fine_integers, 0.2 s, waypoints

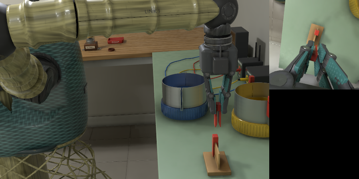R 647 -495 187, 0 0 -100, 100 0 0, 13. Camera 516 -1275 537, -9 93 -36, 100 6 -8
64697,-49507,18707,22212,22192,57,1302

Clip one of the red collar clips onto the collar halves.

63838,-45268,21351,22194,22239,-60,0
